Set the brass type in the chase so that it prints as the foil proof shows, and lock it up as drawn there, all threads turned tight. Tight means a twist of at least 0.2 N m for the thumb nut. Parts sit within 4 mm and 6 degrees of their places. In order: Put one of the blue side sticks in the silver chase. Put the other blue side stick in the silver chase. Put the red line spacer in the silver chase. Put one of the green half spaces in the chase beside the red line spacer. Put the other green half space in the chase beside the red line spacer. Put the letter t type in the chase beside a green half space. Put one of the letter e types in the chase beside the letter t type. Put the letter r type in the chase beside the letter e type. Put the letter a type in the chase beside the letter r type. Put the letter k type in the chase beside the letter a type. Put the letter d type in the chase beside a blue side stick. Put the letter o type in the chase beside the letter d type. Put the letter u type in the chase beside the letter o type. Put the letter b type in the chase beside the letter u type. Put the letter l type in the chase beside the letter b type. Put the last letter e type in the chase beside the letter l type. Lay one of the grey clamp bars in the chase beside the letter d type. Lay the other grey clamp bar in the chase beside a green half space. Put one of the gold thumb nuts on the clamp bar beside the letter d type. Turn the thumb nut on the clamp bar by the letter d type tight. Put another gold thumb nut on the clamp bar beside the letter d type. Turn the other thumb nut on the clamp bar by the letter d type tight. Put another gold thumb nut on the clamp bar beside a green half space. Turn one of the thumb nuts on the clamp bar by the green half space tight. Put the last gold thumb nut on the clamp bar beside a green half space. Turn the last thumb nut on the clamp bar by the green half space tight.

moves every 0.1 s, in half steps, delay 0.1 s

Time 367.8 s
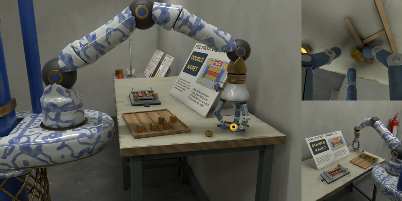C516 R569584470500600500600500494044t500470647i526515647m474515647e494491477

R495498494
R494498492
R494496489
R494496489
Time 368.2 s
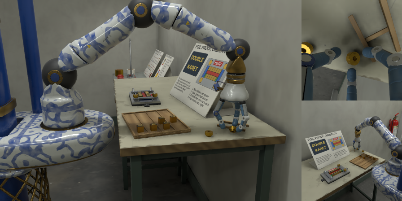C516 R568583468500600500600500494044t500470647i526515647m474515647e493490476

R494496492
R494498492
R496498495
hold
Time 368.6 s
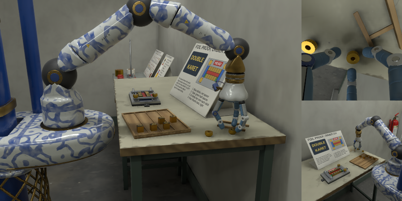C516 R567583466500600500600500494044t500470647i526515647m474515647e492489475

hold
R500500500
hold
R503506498
R506512498
R506514498
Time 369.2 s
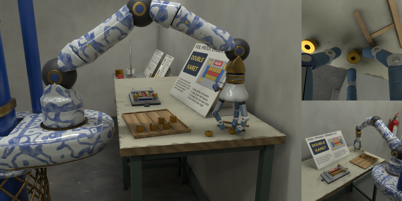C516 R567584466499600500600501494044t500470647i526515647m474515647e493490475

R503512500
R500508500
hold
R500500500
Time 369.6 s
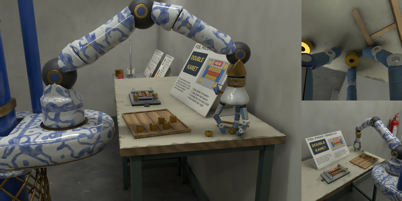C516 R568586466500600500600500494044t500470647i526515647m474515647e494491475

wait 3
Rt500505500i495497500m504497500
hold
Rt500505500m504497500
Rt500505500i495497500m505497500
Rt500505500i495497500m505498500
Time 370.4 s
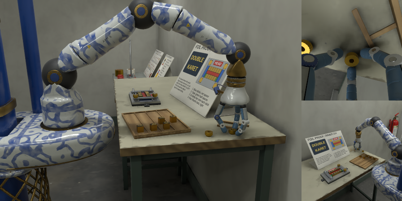C516 R568586466500600500600500494034t500475647i521512647m478512647e494491475

Rt500505500m505498500
Rt500505500i495497500m505497500
Rt500505500i495497500m505497500
Rt500501500i495497500m501499500
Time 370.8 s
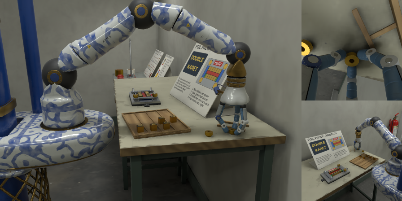C516 R568586466500600500600500494022t500481647i516509647m483510647e494491475

Rt500503498i496498497m505497497
Rt500507496i491495494m510494494
Rt500510495i488493493m513492493
Rm512493494
Rm512493494
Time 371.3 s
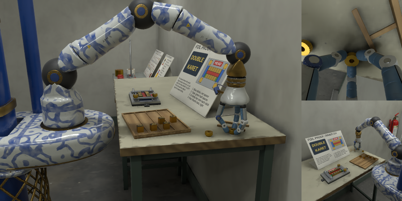C516 R568586466500600500600500494020t500482646i515508646m484509646e494491475

R500490500
R500472500t500510496m513493494
R497446502502494499500i488493494m513493493
R493420510500482500500i487493493m513492493
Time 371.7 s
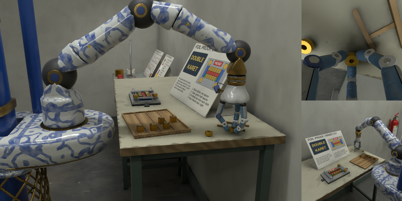C516 R568582466500600500600500494020t500482646i515508646m484509646e492489475

R478420530500468500500
R458442560500454500500m513491493
R443468577500444500500
R439486585501436502500
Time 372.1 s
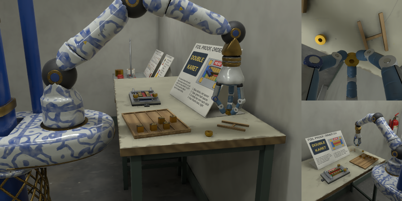C516 R562568475501600500598499521020t500482646i515508646m484509646e482478478

R441496581500432503500
R444500578500430503500
R444500578501426502500
R446498574501424502500
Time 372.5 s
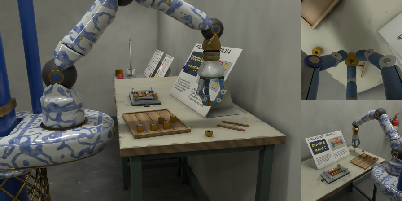C516 R549567492500600499575500566020t500482646i515508646m484509646e474471481

R446498571501424502500
R446500571501422502500
R449500572500420500500
R449500572500420500500
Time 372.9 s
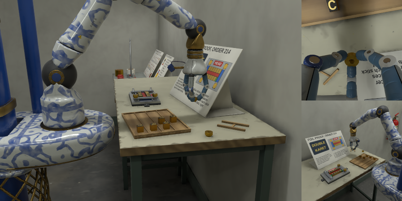C516 R540567506500600500535500594020t500482646i515508646m484509646e470468483

R450498569501418502500
R451498568501420502500
R452500569501418502500
R455500572501418502500
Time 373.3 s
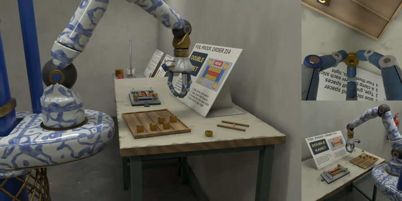C516 R529567521501600500475500597020t500482646i515508646m484509646e466466485

R460500573501420502500
R464498575500420500500
R467498578500420500500
R470500583500420500500
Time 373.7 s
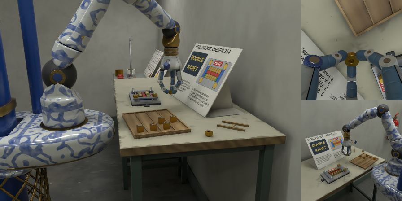C516 R519567539500600500420500560020t500482646i515508646m484509646e467468489

R473500583501420502500
R473500583501422502500
R473500586501422502500
R471500590502424499500
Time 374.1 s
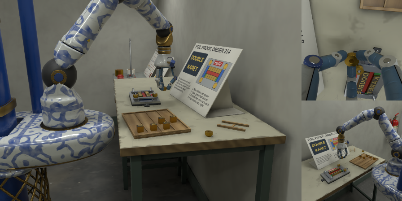C516 R513567557500600499400500505020t500482646i515508646m484509646e473473496

R471500590502428499500
R469498592502430499500
R470500596503434500500
R470500599503440500500
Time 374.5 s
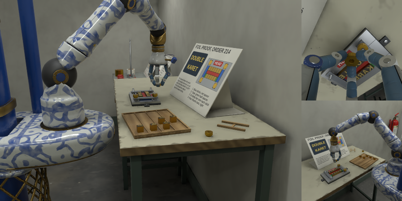C516 R507567576500600500411500454020t500482646i515508646m484509646e477481507

R471500593500448500500
R472500582500460500500
R477500563502474499500
R486502544502484499500
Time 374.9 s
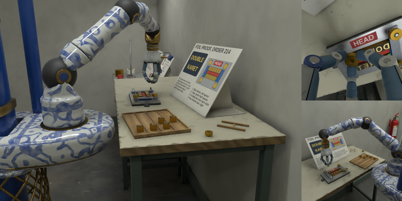C516 R501567595499600499432499426020t500482646i515508646m484509646e477491520

R491502524502492499500
hold
hold
hold
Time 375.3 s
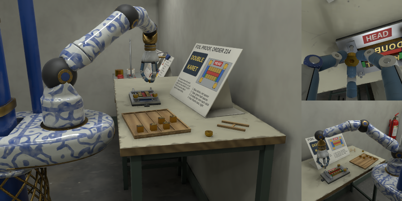C516 R500568599500600500436500423020t500482646i515508646m484509646e476492522

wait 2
R500498500
R501498502
R501498502
hold
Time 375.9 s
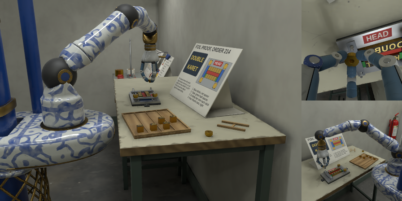C516 R500567600500600500436500423020t500482646i515508646m484509646e476493523

hold
Rt500511495i487494494m514493493
R500504500502500499500
R499508498
R500510497502498499500
R500510497502498499500
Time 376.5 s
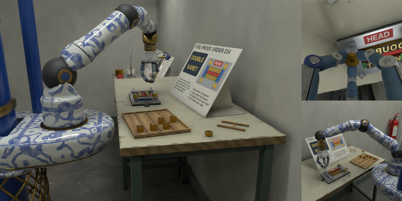C516 R500569600501600501436501423020t500483646i515509646m484510646e477492522

R499510498503500498500
R499510498
R500510500
R500512500503500500500
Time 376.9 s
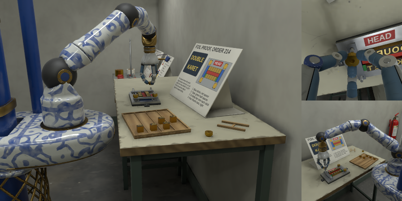C516 R500571599502600502437503423020t500483646i515509646m484510646e477492521

R499512498
R500510497502500499500
R500510500i486494493m513491493
R500510500
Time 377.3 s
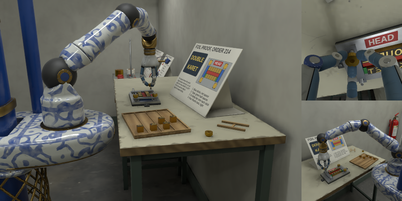C516 R500574599502600503437504423020t500483646i515509646m484510646e477492521

R500510500
R500510500
R500510500
R500508500
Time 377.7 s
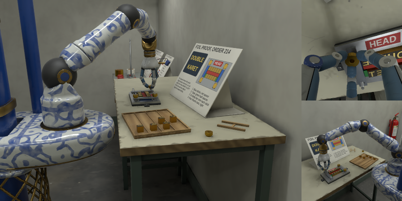C516 R500576599502600503437504423020t500483646i515509646m484509646e478493521

R500506500
hold
hold
R500500500500514500500
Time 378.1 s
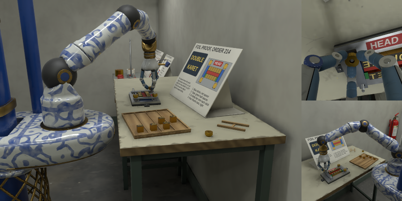C516 R500577599502600503437504423020t500483646i515509646m484509646e478493521

R500500500498530501500
R500500500500550503500
R500500500498568504500
R499500498498588504500
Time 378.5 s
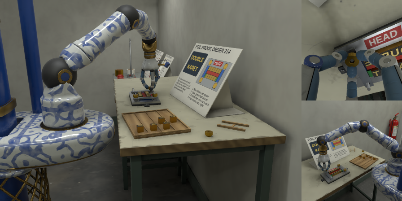C516 R500577599502600502418503443019t500483646i515509646m484510646e476493523

R500500500497606502500
R500500500498612501500
R500500500498614501500
R500500500500614500500
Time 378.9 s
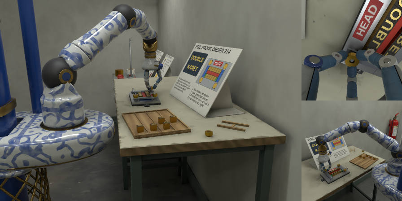C516 R500577599500600500400500505019t500483646i515509646m484510646e473492525

R500500500500614500500
R500498500500612500500
R500500500500612500500
R500500500499614498500
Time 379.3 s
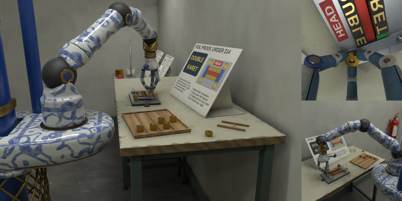C516 R500577599500600500437500577019t500483646i515509646m484510646e469490527

R501498502499614498500
R501498502500616500500
R503500500500614500500
R503500500500614500500
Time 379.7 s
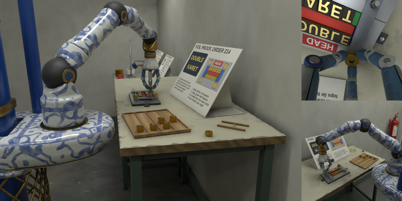C516 R500577599500600500526500597019t500483646i516508646m485510646e464489531

R502500499500612500500
R502500499500614500500
R502498499499616498500i485496493m512490493
R502498499499614498500
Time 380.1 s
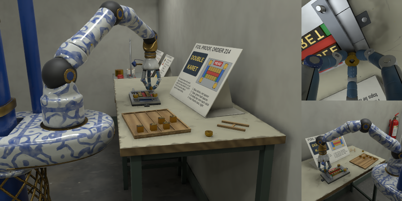C516 R499577599500600500589500546019t500483646i516508646m485510646e459489533

R503500498500614497500
R503500498502614499500
R503498498500612500500
R503498498500616500500
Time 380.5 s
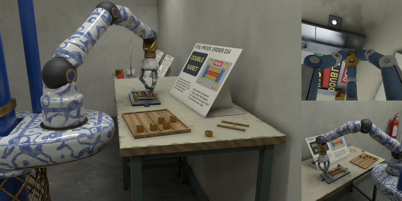C516 R500577600500600501594500466019t500482646i515508646m484509646e455489536

R502500499499616498500
R500498497499614498500
R500498497500614500500
R500498497500614500500
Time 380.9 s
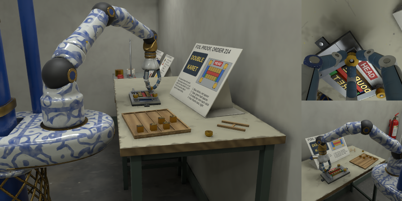C516 R500577600500600500537500407019t500482646i515508646m484509646e451489539

R500498497500606500500
R500498497499566498500
R500498497497526500500
hold
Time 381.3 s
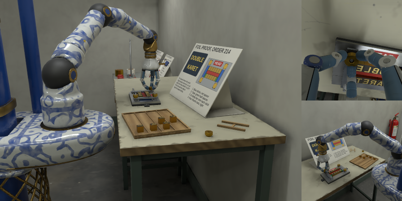C516 R500577599501600500477501403019t500482646i515508646m484509646e448490540

R500498497500500500500
hold
hold
R500498500500500500500
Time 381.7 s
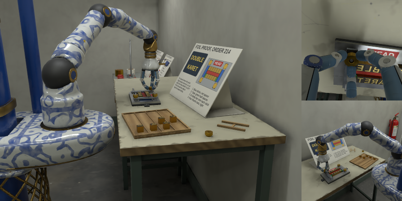C516 R500577599500600500476500403019t500482646i514508646m484509646e448490540

Rm514492493
hold
hold
R500498497500496500500t500509496i489495495m512493494
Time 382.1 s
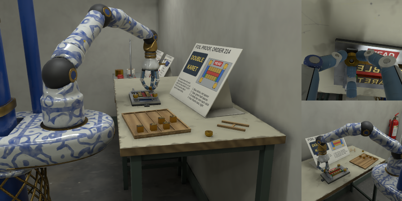C516 R500577600500600500476500403020t500482646i514509646m484509647e448490540

R500498497500494500500t500504499i495498498m505497498
R500498497500490500500t500499500i501500500m500501500
R499498498500484500500i501501500m499501500
R499500498500468500500t500499500i502501500m499501500
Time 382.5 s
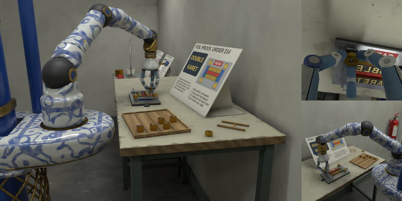C516 R500577599500600500483500401023t500480647i516509647m482509647e449490540

R500500500500450500500t500498500i502501500m499501500
R502500499500422500500t500496500i503502500m497503500
R500500500500396500500t500496499m497503499
R499498498500386500500t500498500i503502500
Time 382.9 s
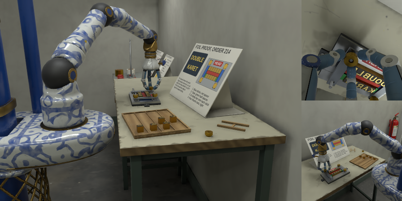C516 R500577599500600500526500403028t500477647i518511647m480511647e451490539

R500498500500382500500m499501500
R500500500501384502500
R500500500501384502500i501500500
R500500500500382500500i501500500
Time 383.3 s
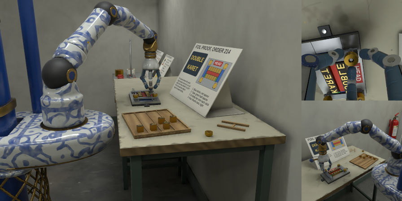C516 R500577599500600500590500456032t500476647i520512647m479513647e455489536

R500498500500382500500
R500498500498386501500
R500500500500386500500
R500500500500384500500
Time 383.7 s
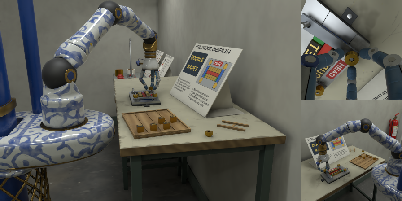C516 R500577599500600500588500548032t500476647i521512647m479513647e460488533

R500500500500382500500
R500500500500382503500
R499500498500384503500
R500500500500384500500
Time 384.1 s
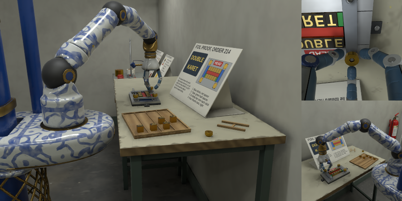C516 R500577599500600500521500598033t500476647i521512647m479513647e465489530

R500498500500384500500
R500498500500386500500
R499500498500384500500
R499500498500384500500
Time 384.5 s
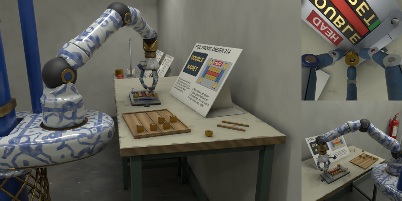C516 R500577599500600500440500580033t500476647i521512647m479513647e469490527

R500500500501384502500
R500500500501384502500
R500500500500384500500
R500500500500384500500
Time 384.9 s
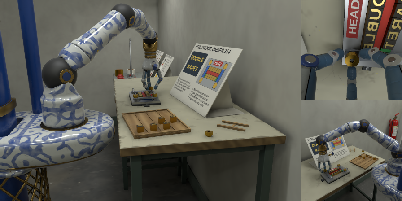C516 R500577599500600500400500507032t500476647i521512647m479513647e474492525

R500500500500384500500
R500498500500384500500
R499498498500392500500
R500500500500432500500
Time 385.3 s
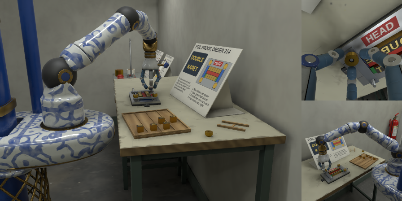C516 R500577599500600500428500431032t500476647i521512647m479513647e478495523

R500500500500474500500
hold
hold
R502500499500506500500t500503500i497498500m503498500
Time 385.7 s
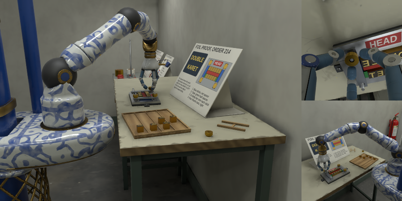C516 R500577599500600500436500423032t500476647i521512647m479513647e478495523

R500500500500510500500t500506500i495497500m505497500
R500500500500518500500
R500498500500528500500t500506500i495497500m505497500
R500498500500544500500t500501500i495497500m501499500
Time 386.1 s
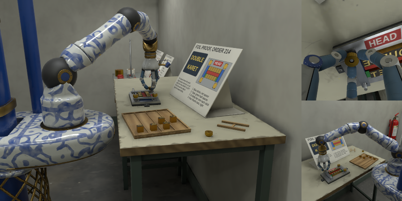C516 R500577599500600500427500432023t500481647i517510647m482511647e478495523

R499500498500560500500t500502499i499499499m502498499
R499500498500584500500t500506497i494497496m507495496
R500500500500604500500t500511496i489495494m512492494
R500500500500614500500t500513494i485493492m515491492
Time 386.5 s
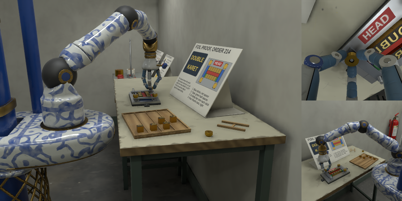C516 R500577599500600500401500483021t500482647i516508646m484510647e475493525

R500498500500616500500
R499498498499614498500
R499498498499614498500
R500498500500616500500
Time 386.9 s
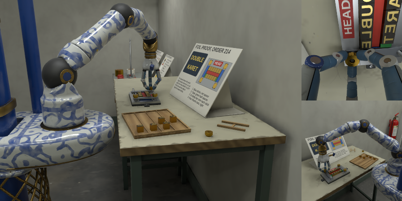C516 R500577599500600500422500562020t500483646i516509646m484510647e471491527

R500498500500616500500
R500498500500614500500
R500498500500616500500
R500498500500614500500
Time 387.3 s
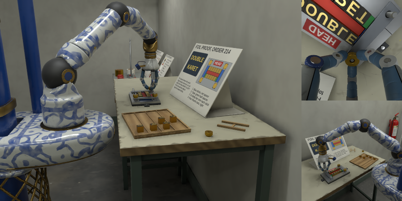C516 R500577599500600500495500600019t500483647i516509646m485510646e466489529

R500498500499614498500
R500498500499616498500
R502498499500616500500
R503498500500614500500
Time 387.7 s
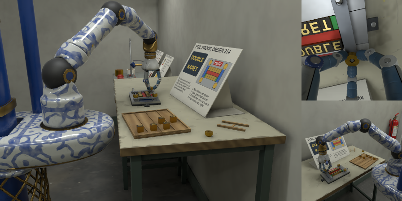C516 R500577599500600500571500570019t500483647i516508646m485510646e462489532

R503498500500614500500
R502498499499614498500
R502498499499614498500
R502498499499616498500m512493494
